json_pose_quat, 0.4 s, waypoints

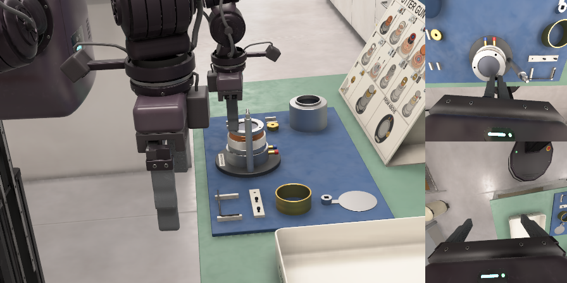R 336 -467 314, 0 0 -100, 0 100 0, 110. L 384 135 110, 1 0 -100, -2 -100 0, 5. Base. Camera 426 -1080 672, -6 89 -44, 100 4 -7
{"right": {"position": [0.336, -0.467, 0.314], "rotation": [0.001, 0.000, -1.000, -0.001], "gripper": 0.110}, "left": {"position": [0.384, 0.135, 0.110], "rotation": [0.002, 1.000, -0.009, 0.003], "gripper": 0.005}, "base": [0.000, 0.000, 0.000]}

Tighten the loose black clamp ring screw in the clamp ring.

{"right": {"position": [0.336, -0.466, 0.314]}, "left": {"rotation": [0.002, 0.886, -0.464, 0.001], "gripper": 0.000}}
